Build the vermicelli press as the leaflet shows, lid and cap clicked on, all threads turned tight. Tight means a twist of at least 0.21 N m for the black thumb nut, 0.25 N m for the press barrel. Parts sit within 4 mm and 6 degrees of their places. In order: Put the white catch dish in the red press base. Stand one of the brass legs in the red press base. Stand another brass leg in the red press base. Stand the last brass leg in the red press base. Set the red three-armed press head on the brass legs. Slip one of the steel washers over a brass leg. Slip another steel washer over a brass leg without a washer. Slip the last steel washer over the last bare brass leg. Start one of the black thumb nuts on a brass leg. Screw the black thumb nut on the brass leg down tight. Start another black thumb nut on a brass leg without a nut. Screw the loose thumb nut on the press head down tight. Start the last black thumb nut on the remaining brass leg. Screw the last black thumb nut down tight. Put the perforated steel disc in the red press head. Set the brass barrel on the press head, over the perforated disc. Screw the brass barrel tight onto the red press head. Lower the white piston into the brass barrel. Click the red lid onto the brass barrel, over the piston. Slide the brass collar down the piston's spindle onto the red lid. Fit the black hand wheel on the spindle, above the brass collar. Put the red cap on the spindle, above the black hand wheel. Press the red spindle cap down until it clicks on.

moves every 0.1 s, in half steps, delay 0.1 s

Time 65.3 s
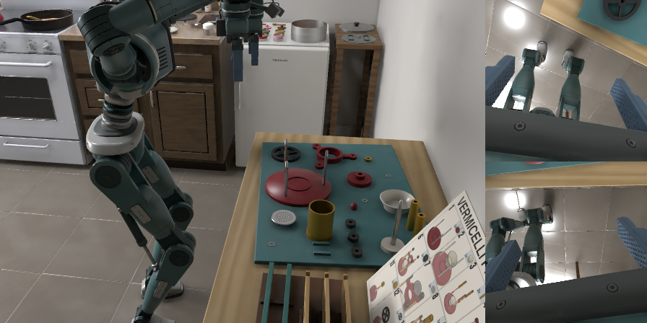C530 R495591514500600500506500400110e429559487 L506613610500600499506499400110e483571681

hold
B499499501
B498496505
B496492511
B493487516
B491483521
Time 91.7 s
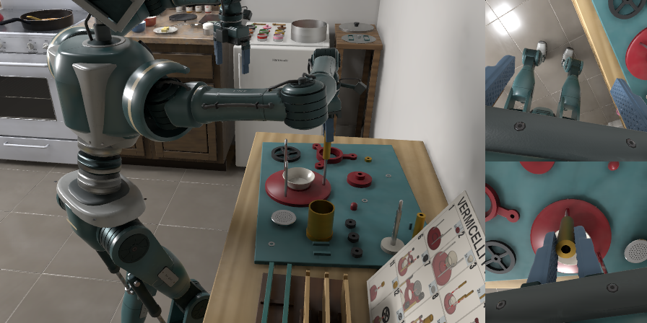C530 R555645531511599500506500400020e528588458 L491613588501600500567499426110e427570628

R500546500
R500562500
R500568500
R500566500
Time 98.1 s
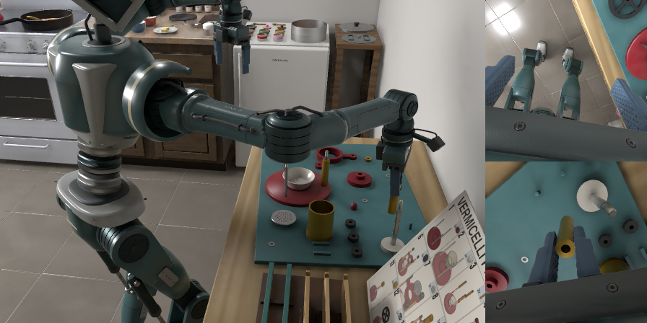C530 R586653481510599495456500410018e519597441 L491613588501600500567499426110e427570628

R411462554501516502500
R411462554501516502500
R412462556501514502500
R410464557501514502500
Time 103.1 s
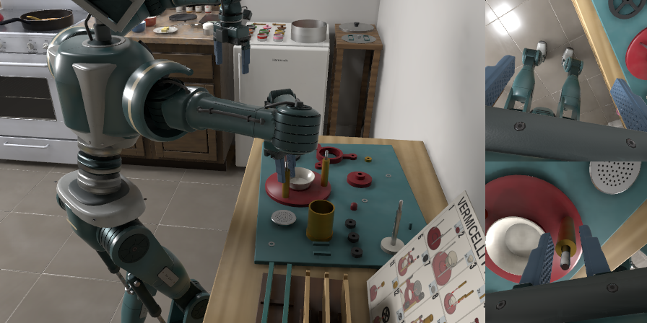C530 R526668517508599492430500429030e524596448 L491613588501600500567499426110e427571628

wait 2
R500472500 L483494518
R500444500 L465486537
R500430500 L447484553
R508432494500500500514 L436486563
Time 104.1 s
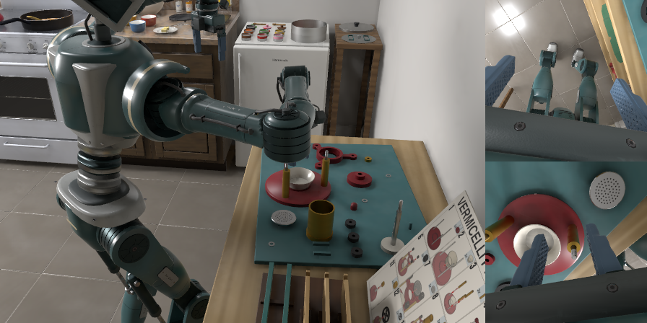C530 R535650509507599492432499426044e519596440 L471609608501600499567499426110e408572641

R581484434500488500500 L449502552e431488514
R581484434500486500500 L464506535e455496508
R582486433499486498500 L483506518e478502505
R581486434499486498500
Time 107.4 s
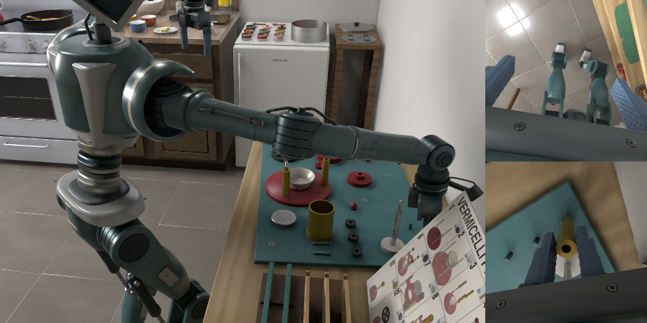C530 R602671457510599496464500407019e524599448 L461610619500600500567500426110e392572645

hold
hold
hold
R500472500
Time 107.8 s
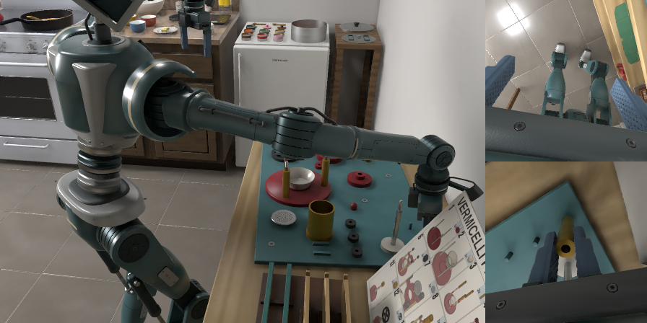C530 R602671457510599496464500407018e524599448 L461610619500600500567500426110e392572645

R498444505
R490430528
R481430553
R471440572
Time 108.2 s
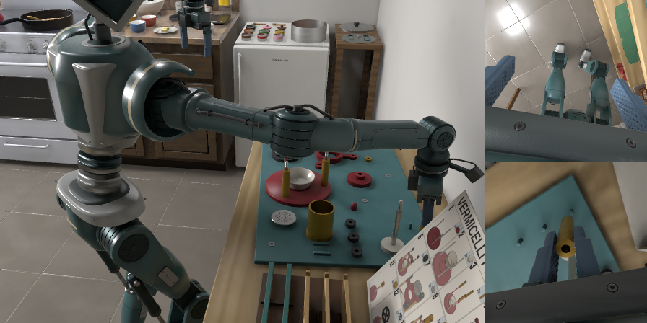C530 R601659462510599496464500407018e523597446 L461609619500600500567500426110e392572645

R464448585
R458458588
R455462590
R450466590e501484506
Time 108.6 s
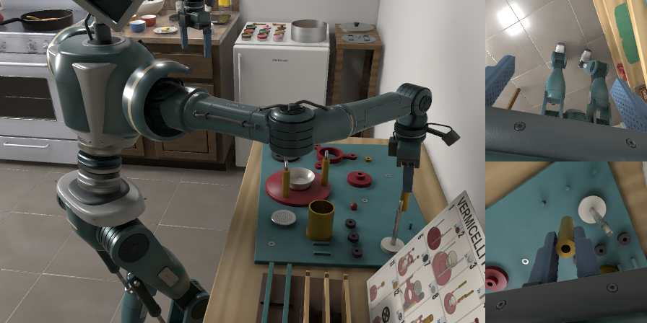C530 R592649479510599495464499407018e521595444 L461610619500600500567500426110e392572645

R447466592
R445468588
R443472585
R440472584
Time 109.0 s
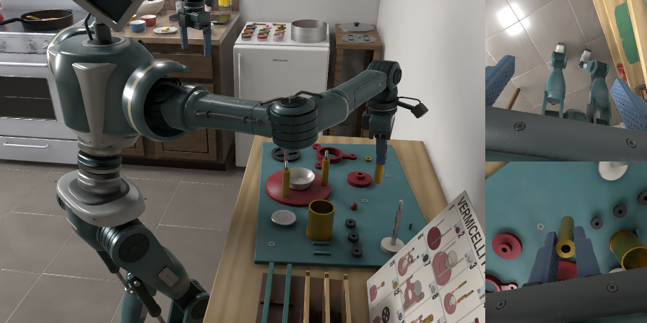C530 R581641499510599495464499407018e523592446 L461610619500600500567500426110e392572645

R438472583
R435472582
R432474581e513474534
R430476578
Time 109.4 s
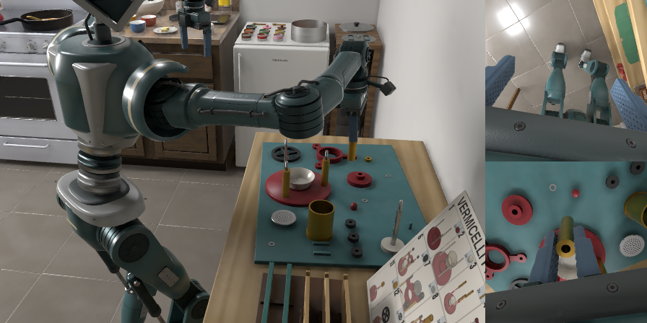C530 R567636517510599495464499407018e525589452 L461610619500600500567500426110e392572645

R429476574
R424478574
R423478573
R421482569e510472549
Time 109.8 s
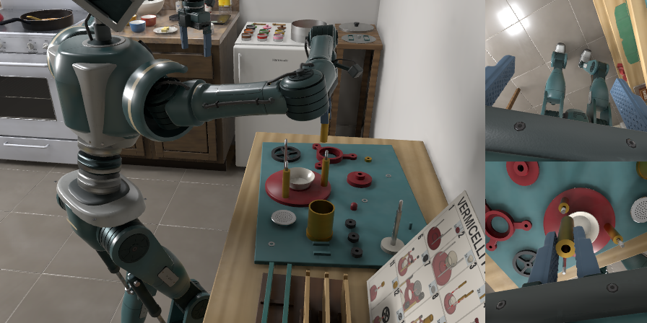C530 R550631533510599495464499407018e529584460 L461610619500600500567500426110e392572645

R419486566e508470553
R425492556e506476549
R436502545
R459518529
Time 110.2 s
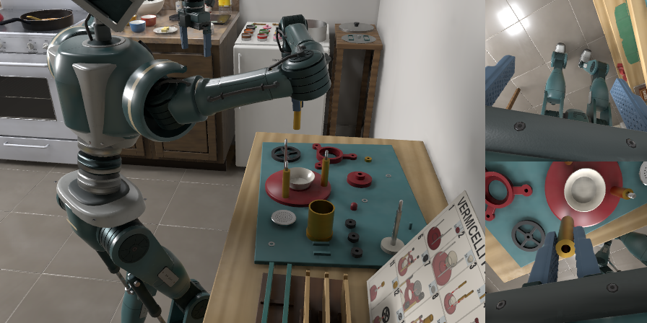C530 R533629546510599495464499407018e530578472 L461610619500600500567500426110e392572645

R480530513
R493522504
hold
R500500500
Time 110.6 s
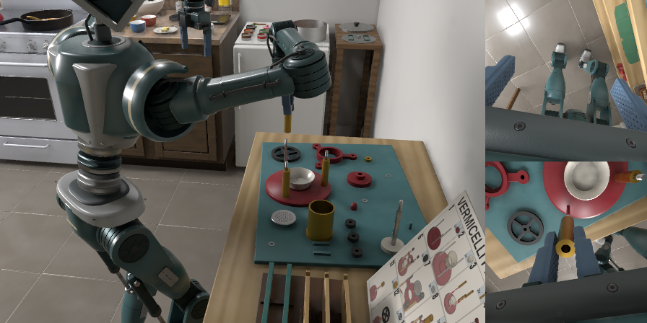C530 R529633548510599495464499407018e531578476 L461610619500600500567500426110e392572645

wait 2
R498518501500500500507
R496536500
R497538499502500499500
R499530498
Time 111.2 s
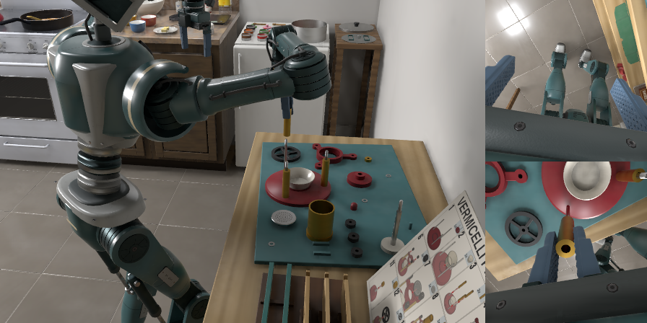C530 R529637549510599495464499407018e532580476 L461610619500600500567500426110e392572645

R500530500
R500530500
R500520500
hold
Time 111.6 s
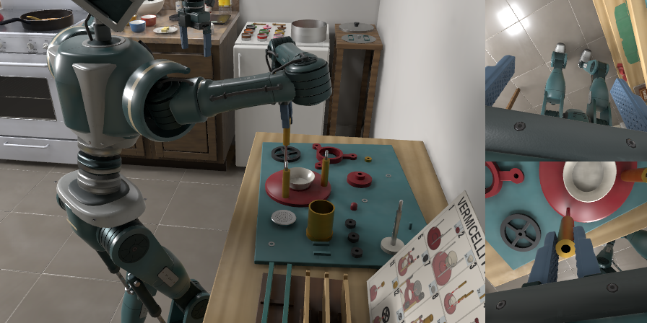C530 R529644548510599496464500407018e533583476 L461610619500600500567500426110e392572645

hold
R500522500499500498500
R500546500e504512507
R500562500e505518509
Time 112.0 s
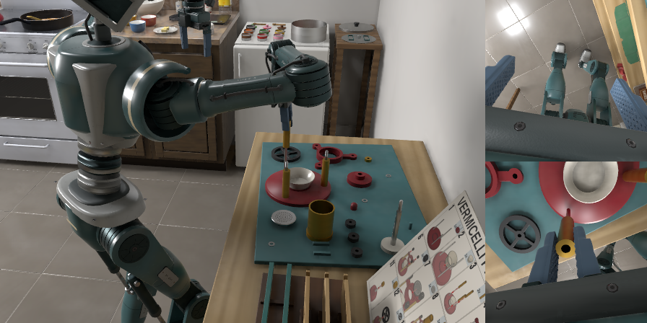C530 R529647548510599496464500407018e533584476 L461609619500600500567500426110e392572645

R500566500e505520509
R500566500
R500558500
R500544500
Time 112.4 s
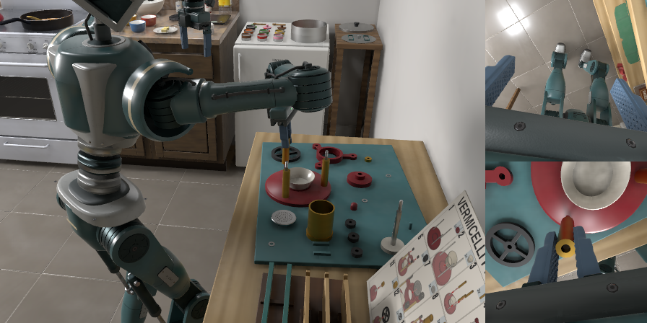C530 R528661548510599496464500407018e534588478 L461610619500600500567500426110e392572645

R500528500
R500512500
hold
hold
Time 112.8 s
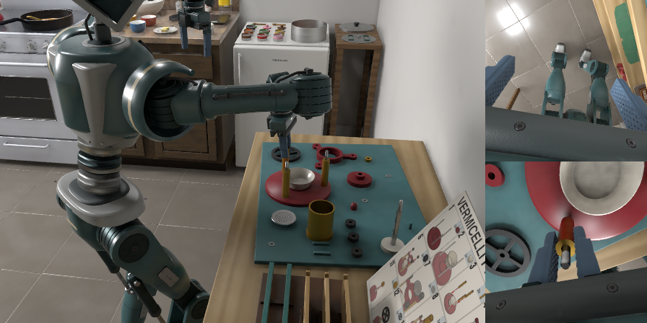C530 R528667548510599496464500407018e534591479 L461609619500600500567500426110e392572645

R500502500500500500512
hold
hold
hold
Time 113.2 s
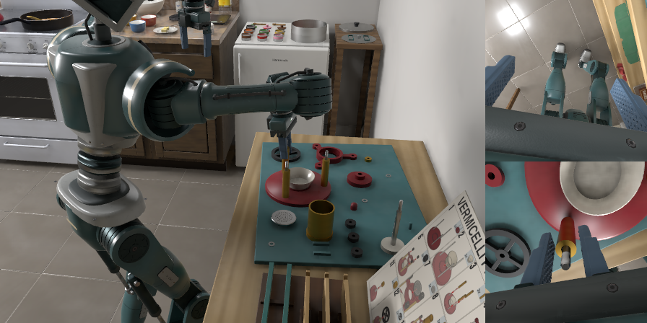C530 R528668548510599496464500407030e534591479 L461610619500600500567500426110e392572645

hold
hold
R500472500
R500442500
R498428501
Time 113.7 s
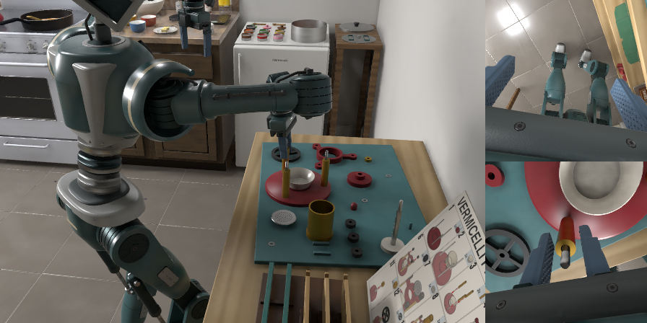C530 R528666548510599496464500407030e534591479 L461610619500600500567500426110e392572645

R502434504499500503540
R524458519499496503540
R548488535502490504540e502492524
R567518548500486504540e505504543
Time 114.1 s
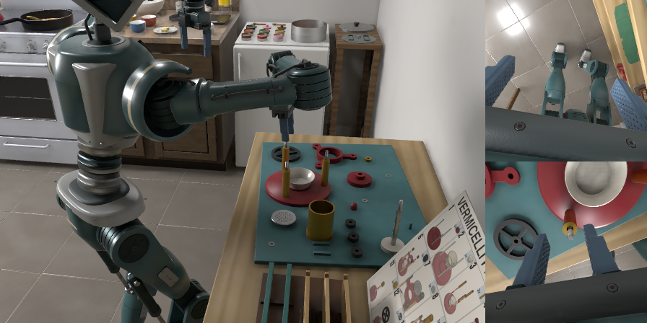C530 R530652550510599496465500406045e534586478 L461609618500600500567500426110e392572645

R577536554501484506540e506516554
R576544557501484506540
R577548556503482505536
R575550555503482505500
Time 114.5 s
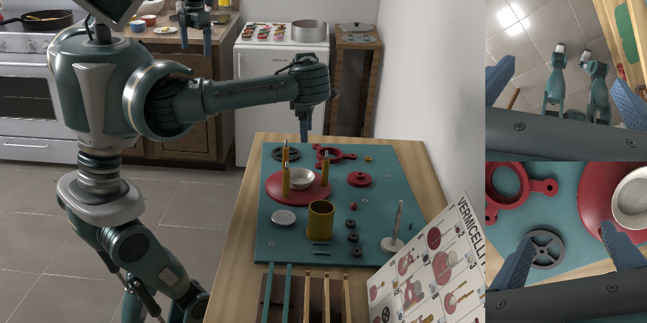C530 R546659562505600497476499403081e535589489 L461610619500600500567500426110e392572645

R575552555503484505500
R570550551502484504500
R563550546502486504500
R542546532501490502500
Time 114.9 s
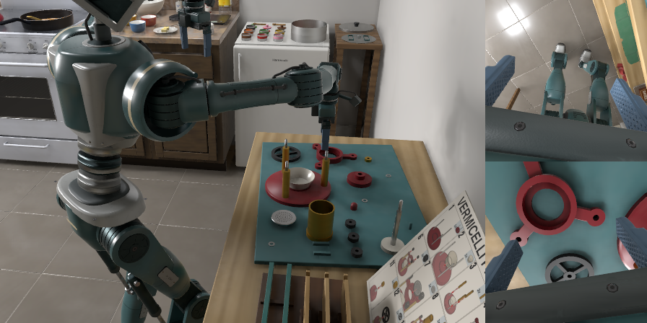C530 R562669573501600499489499401108e533598506 L461610619500600500567500426110e392572645

R522542516
R509526504
hold
hold
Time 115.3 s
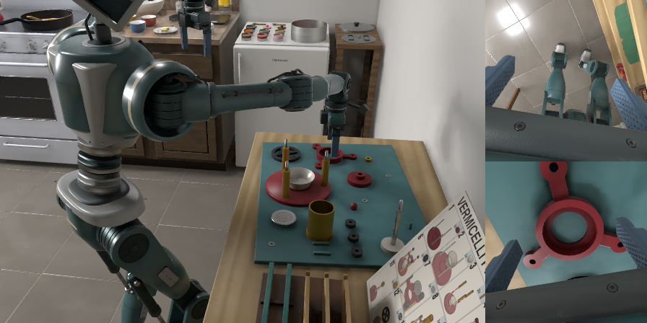C530 R568677578499600499493499400108e530605516 L461610619500600500567500426110e392572645

R500500500
hold
hold
R495518498
R488536495
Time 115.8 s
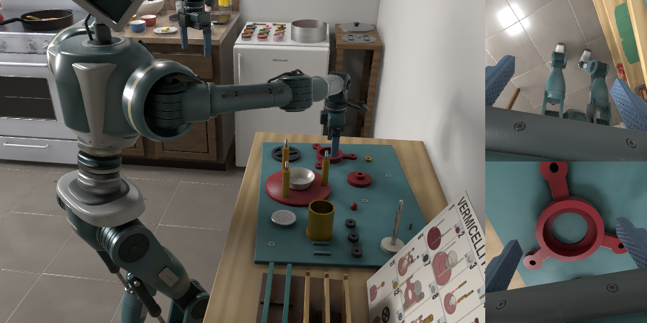C530 R568678578500600500493500400108e530605515 L461610619500600500567500426110e392572645

R491540496
R497528499
R498516501
hold
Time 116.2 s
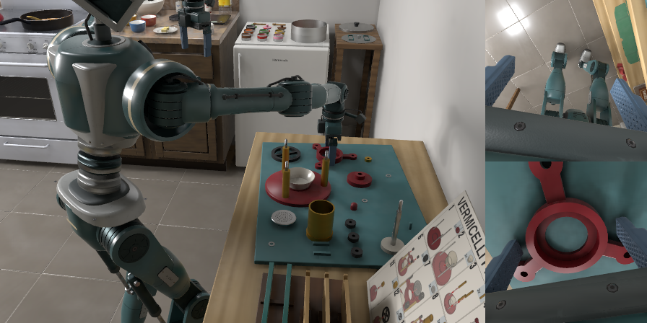C530 R566685577500600500493500400108e530608515 L461610619500600500567500426110e392572645

R500500500
R500500500500500500460
R500500500500500500460
R500500500500500500460
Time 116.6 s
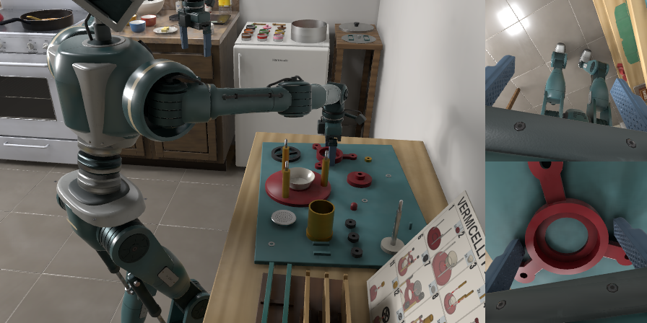C530 R566685577500600500493500400098e530608515 L461610619500600500567500426110e392572645

R500500500500500500460
R500500500500500500460
R500500500500500500490
R500500500500500500490
R500500500500500500490
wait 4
R500468500
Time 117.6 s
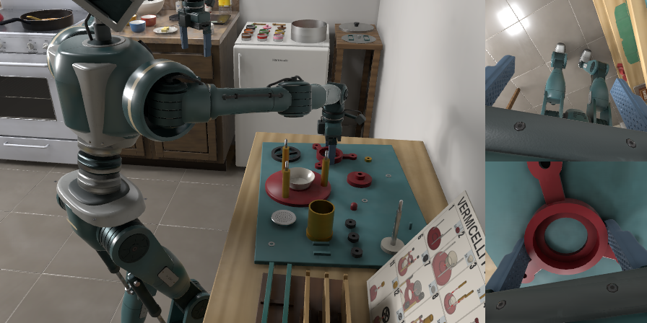C530 R566685577500600500493500400084e530608515 L461610619500600500567500426110e392572645

R498436496
R494404492
R486394482
R478394471e514436445
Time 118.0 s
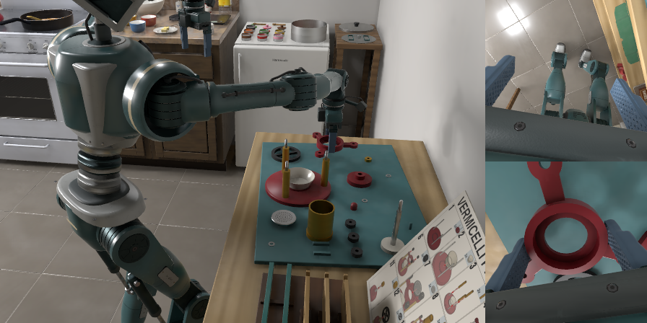C530 R565671576500600500493500400084e532602511 L461610619500600500567500426110e392572645

R468404456e512440433
R457416444e509450418
R451428433e505464411
R444442425e499470410
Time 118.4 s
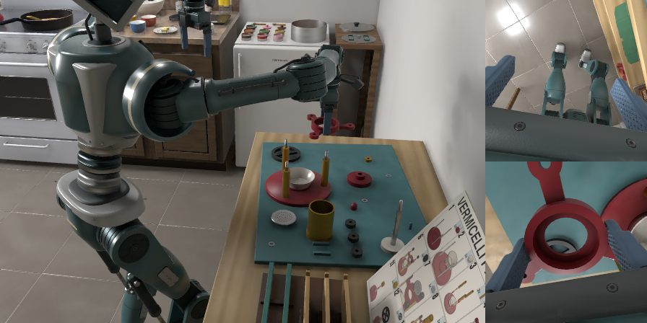C530 R558652566500600500493500400084e534590497 L461609619500600500567500426110e392572645

R442452420
R439460419
R438464417
R442472420
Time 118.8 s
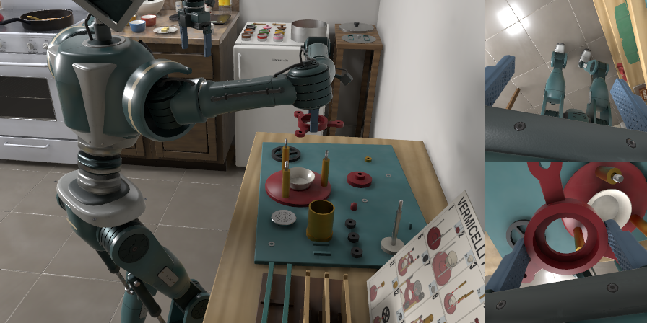C530 R545642548500600500493500400084e533585476 L461610619500600500567500426110e392572645

R448482428
R463500452
R480514475
R493514490
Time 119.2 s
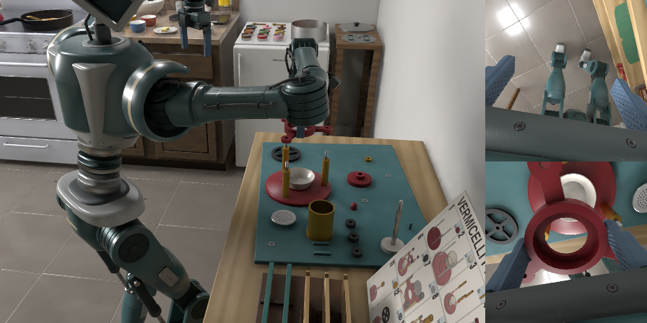C530 R535641535500600500493500400084e529587461 L461609618500600500567500426110e392572645

hold
hold
hold
hold
R505514493500500500505
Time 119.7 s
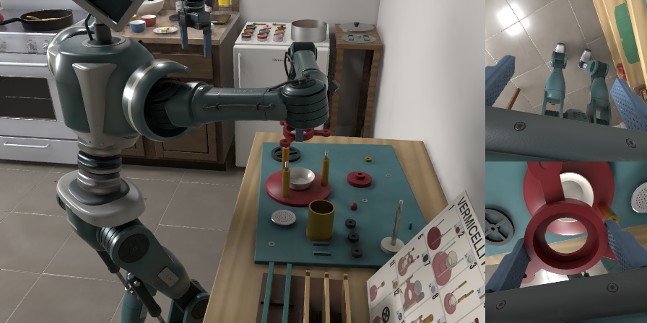C530 R535642534500600499493499400084e529588459 L461610619500600500567500426110e392572645

R510532485
R507542487499500498500e497508490
R502542495e500504500
R500534500
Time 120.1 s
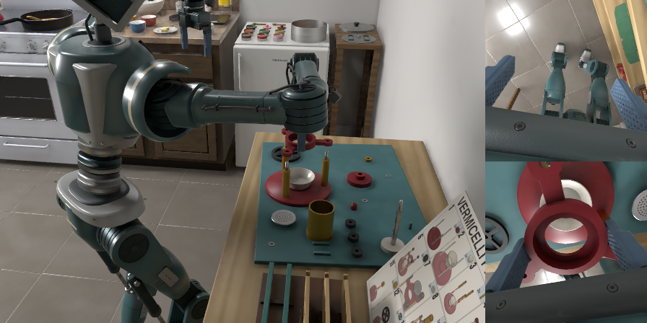C530 R536650532501600499493499400084e528590458 L461610618500600500567500426110e392572645

R500524500
R500522500
R500520500
R500512500
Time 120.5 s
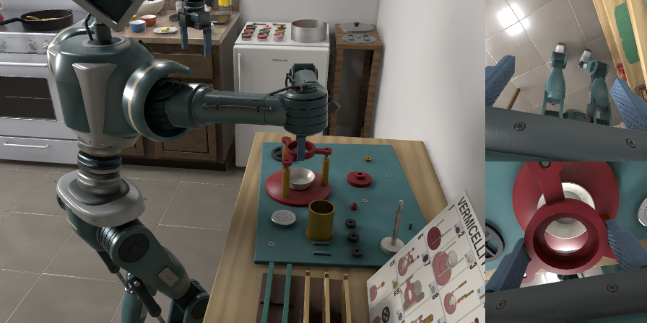C530 R536656532501600499493499400084e529591458 L461610619500600500567500426110e392572645

hold
hold
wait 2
R499502498
R499506498
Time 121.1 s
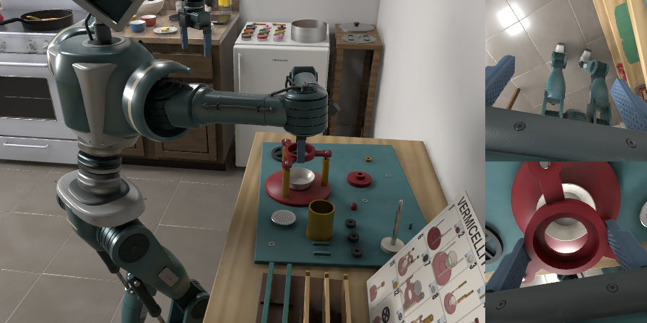C530 R536657532501600499493499400084e529592458 L461610619500600500567500426110e392572645

R498512501
R498514501
R500510500
hold
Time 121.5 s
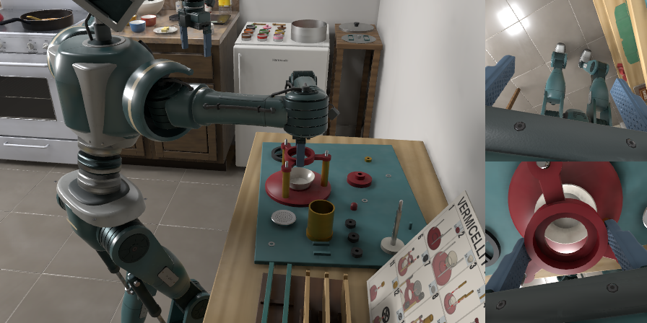C530 R536660532501600499493499400084e529593459 L461610619500600500567500426110e392572645

hold
R500500500500500500512
hold
hold
hold
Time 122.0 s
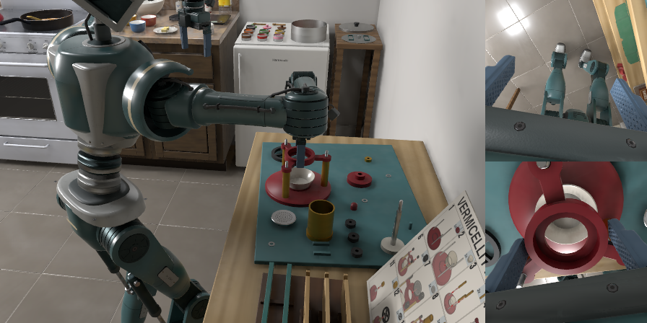C530 R536660532501600499493499400095e529593458 L461610619500600500567500426110e392572645

hold
hold
R500480500
R500460500
R498454501
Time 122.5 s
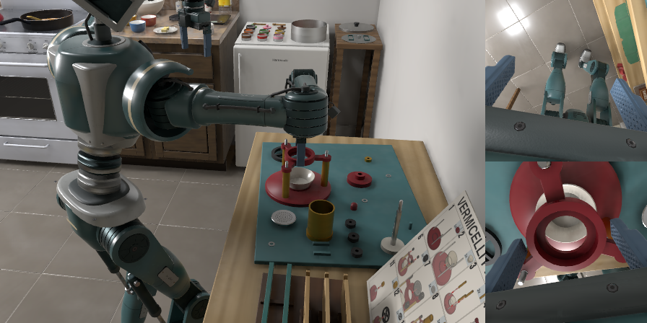C530 R536657532501600499493500400096e529592458 L461610619500600500567500426110e392572645

R497460499
R500476500
hold
hold
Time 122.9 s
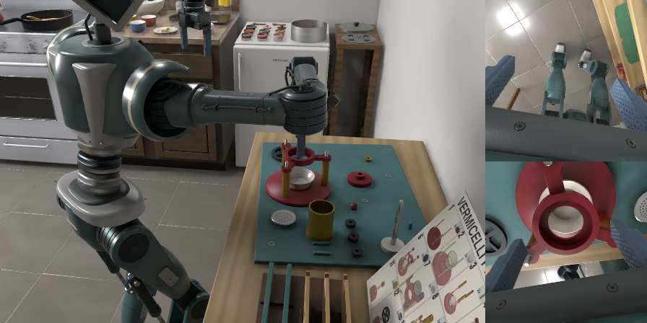C530 R536651532501600499493499400096e528591458 L461610619500600500567500426110e392572645

R500500500
hold
B500501497
B500502491
B500502484
B500503477
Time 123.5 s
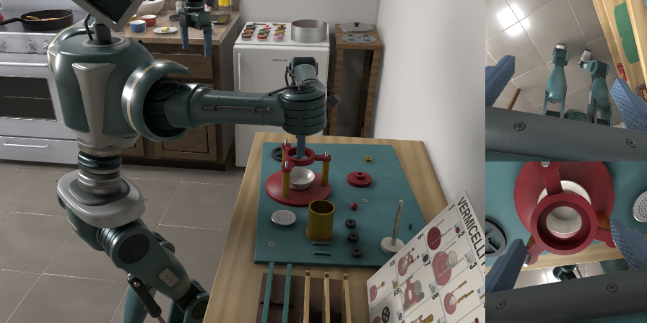C530 R536651531501600499492499400096e528591457 L462610618500600500566500425110e394572646

B500504471
B501505465
B501506458
B501506452
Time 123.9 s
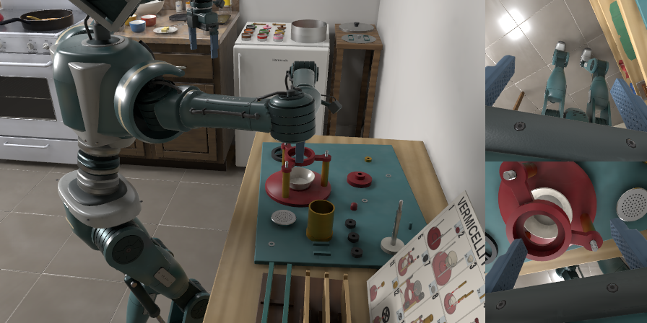C530 R535651522501600499484499401096e521591448 L469610615500600500559500420110e403572648

B501507447
B501508444
B501509438
B501509434
